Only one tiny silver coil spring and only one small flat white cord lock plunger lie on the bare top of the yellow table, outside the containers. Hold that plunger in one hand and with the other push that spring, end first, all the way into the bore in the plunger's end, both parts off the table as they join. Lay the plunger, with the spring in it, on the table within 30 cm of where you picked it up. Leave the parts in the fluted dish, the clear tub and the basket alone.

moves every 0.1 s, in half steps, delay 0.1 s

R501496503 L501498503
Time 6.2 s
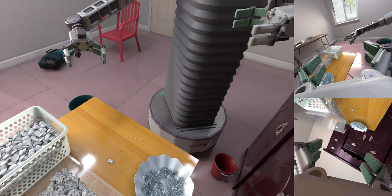C540 R447573386541525412589512544112e493522500 L567534370402517506506495600112e657537460

E510490
E536467
L504496502 E568437
E595412
E603405
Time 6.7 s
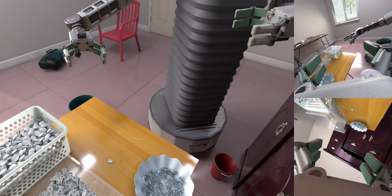C540 R447573386541525412589511544112e492522500 L567534370402517506506495600112e657537460

E590417
E559445
hold
hold
hold
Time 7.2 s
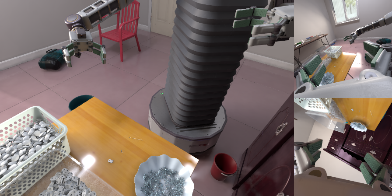C540 R447573386541525412589511544112e492522500 L567534370402517506506495600112e657537460

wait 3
R503498501 L501498502
R503504501e499508498 L501504502e499506498
R501516502e499520498 L501516502e499520498
R501530502e499534498 L501530502e499534498
R501540502e499544498 L501542502e499542498
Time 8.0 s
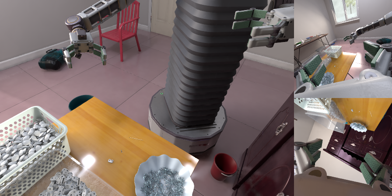C540 R447575386541525412589512544112e493523500 L567536370402517506506495600112e657539460

R501548502e500548496 L502550503e498546501
R501548502e500548496 L502550503e498546501
R501542502e499546498 L501542502e499544498
R501536502e500542500 L501536502e501542497
R501538502e500542500 L501538502e499542498
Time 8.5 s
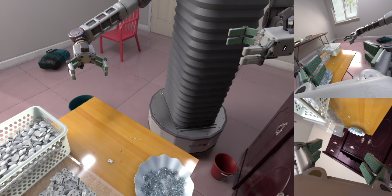C540 R447588386541525412589511544112e493535499 L567549370402517506506495600112e657550460

R501538502e499542498 L502540503e499542498
R501538502e499542498 L501540502e499542498
R501536502e498542501 L501536502e499542498
R503538501e498542501 L503538501e499542498
R503538501e500542500 L504538502e499542498
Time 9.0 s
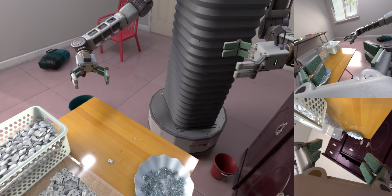C540 R447598386541525412589511544112e493547499 L567559370402517506506495600112e657561460

R501538502e499542498 L502540503e500542500
R501538502e499542498 L501538502e499542498
R501532502e499540503 L501532502e501542497
R501518502e499532506 L501518502e500534496
hold
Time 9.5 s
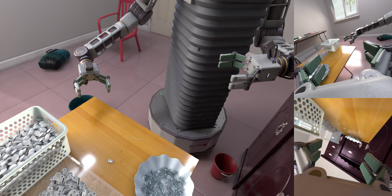C540 R447610386541525412589512544112e492558499 L567570370402517506506495600112e657573460

hold
hold
hold
L501500502
R503498501498500504460
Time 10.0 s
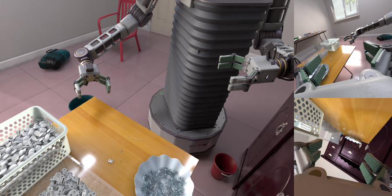C540 R447610386541525412589512544112e492559500 L567571370402517506506495600112e657575460

R506496494496496517460
R511494487493492530460
R518488475487488541460
R522488468487486548460
R529486459487484552460
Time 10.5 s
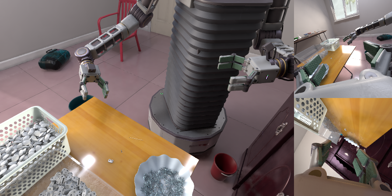C540 R449610383540528413582531548066e494560499 L567571370402517506506495600112e657575460

R531486455485482556462
R532486452483478560500
R532486452484476562500
R533486451483474564500
R532488452482472567500
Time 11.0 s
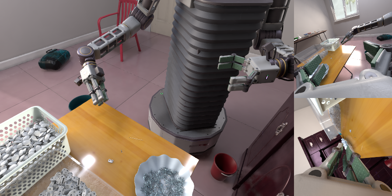C540 R456607372540535415551569552012e494562496 L567571370402517506506495600112e657575460

R532492452481470568500
R532492452481468568500
R533494451482466570500e471500480
R533496451484464569500e468496478
R533500454482462567500e466498472
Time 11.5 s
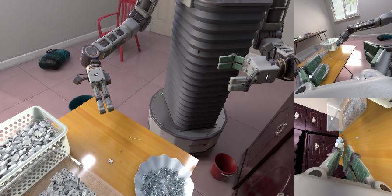C540 R464606358538545419486589543012e490563491 L567571370402517506506495600112e657575460

R532502452484460566500e468498468
R532508452483460564500e466498464
R532510452484460562500
R531518455486460558500
R529522459488460557500
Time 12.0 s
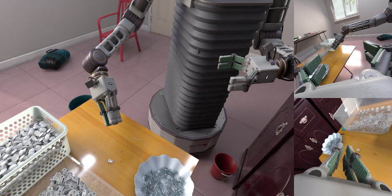C540 R474608344535556425423562510012e481562483 L567571370402517506506495600112e657575460

R525530464487462552500
R520538471488464550500
R516542481489466544500
R510538489489468540500
R504530495491470536500
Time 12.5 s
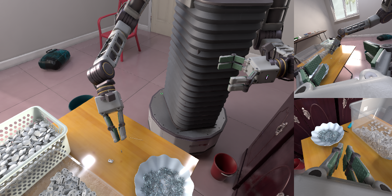C540 R479618335533564430405520475012e475561473 L567571370402517506506495600112e657575460

R503520501494476529500
R503510501498486515500
hold
R501498502
hold
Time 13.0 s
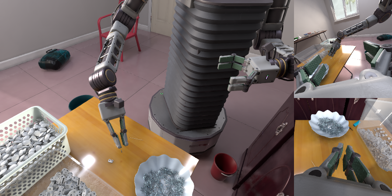C540 R480623334532567433410500457012e471560470 L567571370402517506506495600112e657575460

R501496502
hold
hold
R501496502498500501500
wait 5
R502494503
R502492503
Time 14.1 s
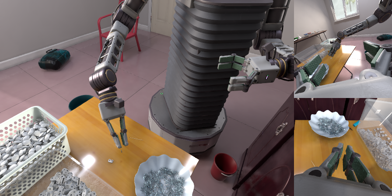C540 R480623334531567433409500458012e472560470 L567571370402517506506495600112e657575460

hold
hold
R501498502
R499506506
R497518507500502500500
R496534509
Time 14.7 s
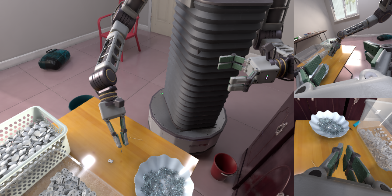C540 R480623335531567433409500458012e472560470 L567571370402517506506495600112e657575460

R496542509500502500500
R498540508
R499528503500502500500
R499514503
R499504503
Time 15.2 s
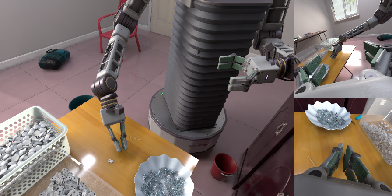C540 R479633336530567432409500459012e474562469 L567571370402517506506495600112e657575460

R501498502
hold
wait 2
R502500499
R505502497
R507504496
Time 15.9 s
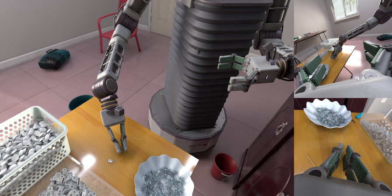C540 R479635336530567432409500459012e475562469 L567571370402517506506495600112e657575460

R506502494
R504502495
R504502495
R505504497
R500496504
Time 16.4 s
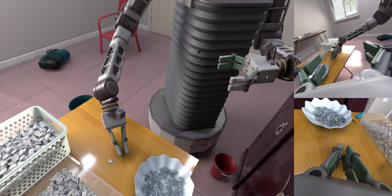C540 R480636334530567432409500459012e475563467 L567571370402517506506495600112e657575460

hold
hold
hold
hold
hold
R501500502500500500496
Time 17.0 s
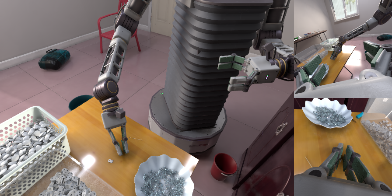C540 R480636335530567432409500459012e475563467 L567571370402517506506495600112e657575460

R501502502
R501504502500500500496
hold
hold
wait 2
R501502502500500500495
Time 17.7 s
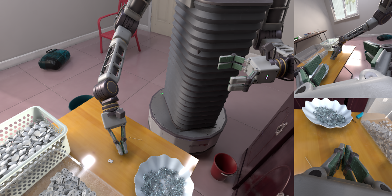C540 R480636335530567432409500459004e475563467 L567571370402517506506495600112e657575460

hold
hold
hold
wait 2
R501498502 L496498500486502499460
R501494502500502500500 L489498497468504498460
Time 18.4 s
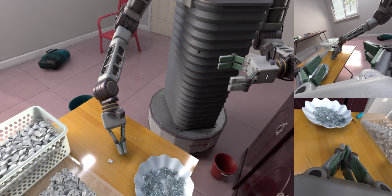C540 R480636335530567432409500459001e475563467 L567571370402517506506495600112e657575460

R501486502503504493500 L481500493458504500460
R502478503507508484500 L474500492454506498460
R504472502510510478500 L469502491450506498460
R504470502510512475500 L464502487445506498460
R504468502512514474500 L462506488441508496460
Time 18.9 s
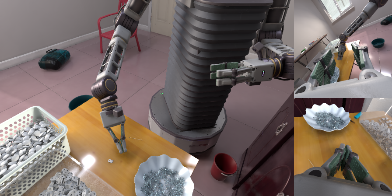C540 R480633335533567433407511465001e475562468 L561572367402521504510531594050e656574458

R506470501513514471500 L462504488439510495500
R508470502516514469500 L462506488435510493500
R507470503518516468500 L464506487432512492500
R508470505520516467500 L464506487430514493500
R509470504520516464500 L464508487428514493500
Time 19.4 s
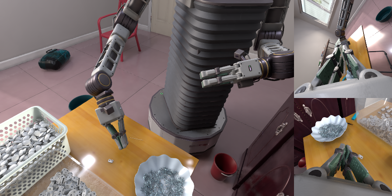C540 R481627335541566437409536479001e474562467 L552574364403526500519572566009e653573452

R511470503520518464500 L464510487427516491500
R512472504523518465500 L464510487425516489500
R515472505526518465500 L464510487424518490500
R514472503527518464500 L465510489423520489500
R515474505527518464500 L465510489424520488500
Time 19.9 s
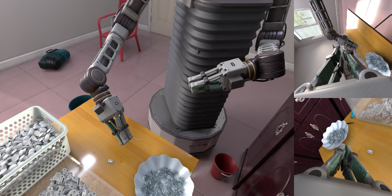C540 R484619336553563443426567506001e473562465 L540578359405532494532595497009e650571446

R516474507529516463500 L465512489423520486500
R519476507530516465500 L467514488425522485500
R520476506531516467500 L467514488427522484500
R523478507531516467500 L466514486430524485500
R523480507531516470500 L465514489431524484500
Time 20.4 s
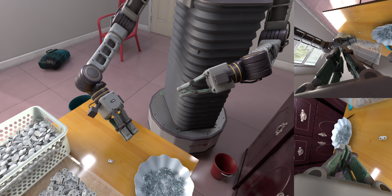C540 R488614337563559450454581537001e473561463 L531582355408538489535565433009e649568439

R524482509532514471500 L465514489432524485500
R524482509532514471500 L468516489434524484500
R524484509530512472500 L469518488438522484500
R526486508529512475500 L468518489441522484500
R528488507529510478500 L468518489446522484500
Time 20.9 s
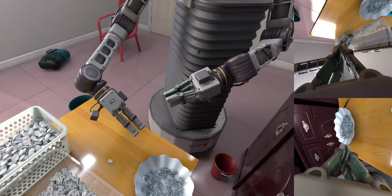C540 R494610339571555457479576562001e473562461 L522586352411543484524515404009e645564431

R528490507529510478500 L469518488448522485500
R526492508525510480500 L471516492453520484500
R521494508523508484500 L477514493457518487500
R516494507521506485500 L482510494462516488500
R512496504518506487500 L491506496468514489500
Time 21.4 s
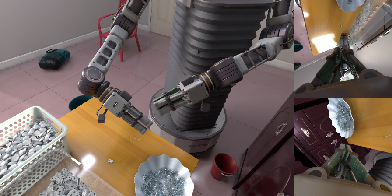C540 R501608340578550463501558582001e474562459 L513592349414547480502463407009e640559425

R508496502512502493500 L494502499481508493500
L498498501
R502496503500500500500 L499498503
L502498503500500500500
hold
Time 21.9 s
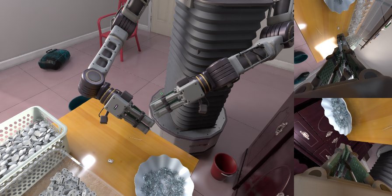C540 R502608341581548466506550587001e474562458 L511594348415549479493450413009e639558423

L501496502
hold
hold
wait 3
L502496503
L503494505
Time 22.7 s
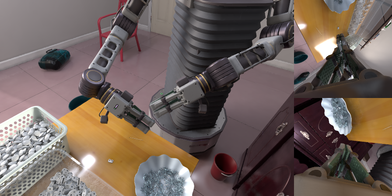C540 R502608341581548466507550586001e474562458 L511594348415549479493450414009e639558423

hold
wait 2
L500498500
L497498499
L493500497
L492504495
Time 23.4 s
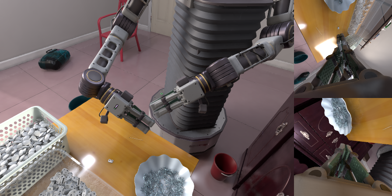C540 R502608341581548466507550586001e474562458 L511594348415549479493450414009e639558423

L492506495
L492506495
L495504496
L497500499
L500498500
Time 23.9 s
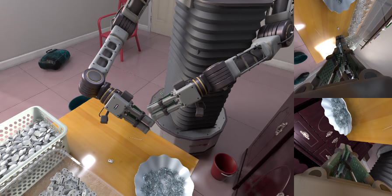C540 R502608341581548466507550586001e474562458 L509596346415549479493450414009e635557422

hold
L501498502
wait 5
L503498501
hold
hold
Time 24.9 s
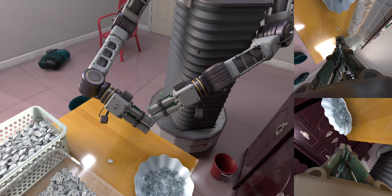C540 R502608341581548466507550586001e474562458 L508597346415549479493450413009e635557422

L501496502
hold
hold
L501496502498500501491
hold
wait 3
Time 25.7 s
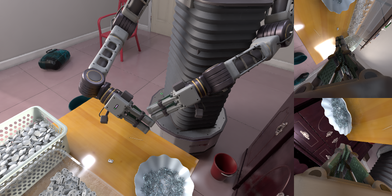C540 R502608341581548466507550586001e474562458 L508597346415548478494450414001e635557422

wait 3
R501496502500500500510
R501496502500500500506
hold
hold
R497498499500500500516
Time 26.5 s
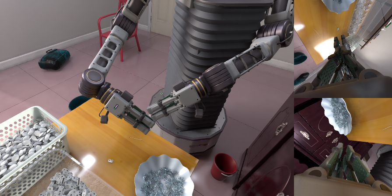C540 R502608341581548466507550586013e474562458 L508597346415548478493450414001e635557422

R490502499
R478506495495498503500
R465508493487492506500
R455510488480488510500 L502496503493502497500
R448510480472484512500 L505496504483506492500
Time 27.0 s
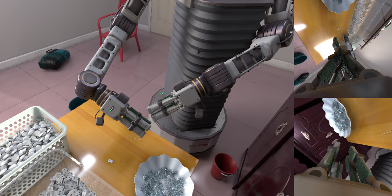C540 R498610339581548466504553584028e473562455 L508597346415548478493450414001e635557422

R445508475471482518500 L509494504473512486500
R444506471472480527500 L514494503468516482500
R445504468475478539500 L517494504464520480500
R449504466479476550500 L519498507459522478500
R449508463484472562500 L520500506457524475500
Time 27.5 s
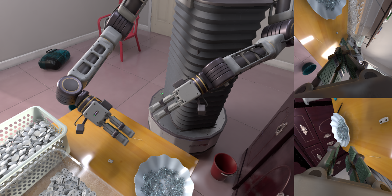C540 R483613332576556468477570567028e469558445 L511597346419554475477433430001e639555419

R454518463491470569500 L520504506455524473500
R460528466496468570500 L519506505455526473500
R468542470501466570500 L518508506458528474500
R477548481506464567500 L517508504463526474500
R487548489510466562500 L515508505465524474500
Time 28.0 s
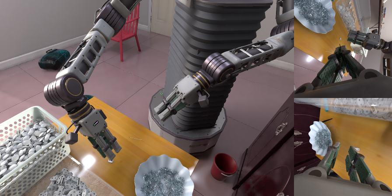C540 R472621323540589480424545547028e463549432 L515599347427561470447421469001e645551415

R493538497510470555500 L510506505470522478500
R498528501512474547500 L509502504474520481500
R499516503508482533500 L508502505482514485500
R501506502504492514500
R500502504 L502498503499502498500
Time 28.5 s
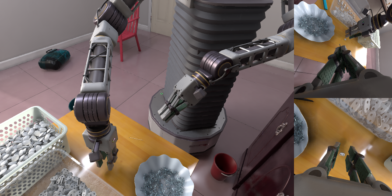C540 R469631321500600494403502526028e465547422 L518601348433567467430429500001e647547410

R502498503500500500500
hold
R503496501
hold
hold
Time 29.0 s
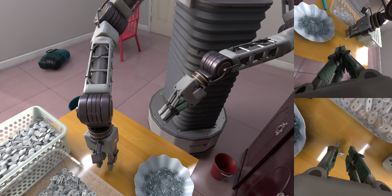C540 R469631321499600495403500525028e466547422 L518601348433567467429430501001e647547410

L501496502
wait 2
R501502502
R498510501
R500522500
R500526500
R500524500
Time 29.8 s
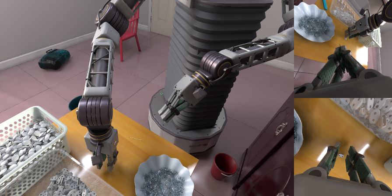C540 R469634321499600495403500525028e467548421 L518601348433567467429430501001e647547410

R498516501501502502500
R501508502
hold
R502500503
hold
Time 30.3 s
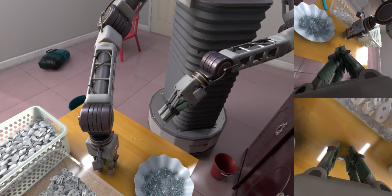C540 R468639321498600495403500526028e470549419 L518601348433567467429430501001e647547410

hold
R502500503500500500490
R502500503500500500490
R501500502498500501490
R501500502498500501491
R501500502498500501491
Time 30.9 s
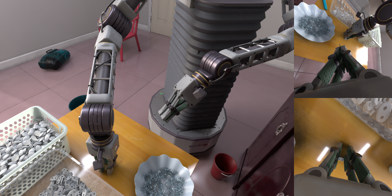C540 R469639321498600495403499526018e470549419 L518601348433567467429430501001e647547410

R501500502500500500491
hold
hold
R501482502
R506462501498500497500
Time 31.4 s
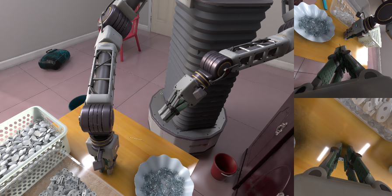C540 R469639321498600496403499526017e470549419 L518601348433567467429430501001e646547410

R514436501497496483500
R531418500498492466500
R551404495499490452500
R573402493498488443500
R592410493495486438500
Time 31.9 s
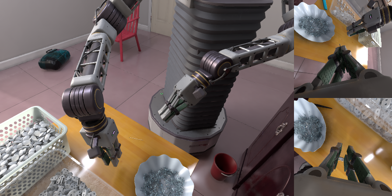C540 R477621320524597494405525520017e465546422 L518601348433567467429430501001e647547410

R605422495493486439500
R614434503491486442500
R612442511491488451500 L502496499
R601456527492488467500e517524520
R585468539492490484500 L501496497
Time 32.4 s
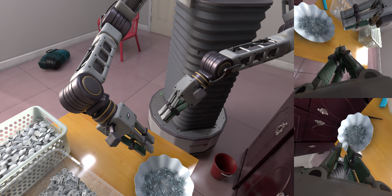C540 R501605319565576494424565509017e470551424 L518601347433567467429430501001e647546410

R555482544493492493500
R530490541495494496500
R513494529 L501496502
R505496516
hold
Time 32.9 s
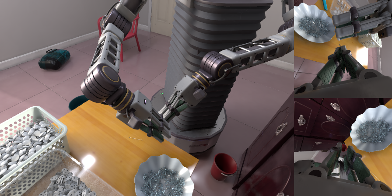C540 R514600329571570494429571501017e469555433 L518601347433567467429430501001e646546410

hold
R502496503 L501496502
hold
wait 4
L500498500
L501498497
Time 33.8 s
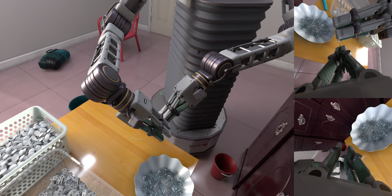C540 R514601329571570494430571501017e469555433 L518601347433567467429430501001e646546410

L501496497
L501496497
L501496497
L501496497
L501496497
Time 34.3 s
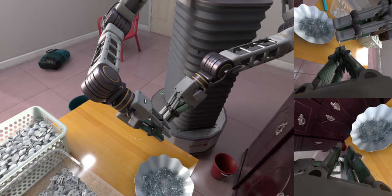C540 R514601329571570494430571501017e469555433 L518601345433567467429430501001e645546409

hold
L502496499
L504496500
hold
hold
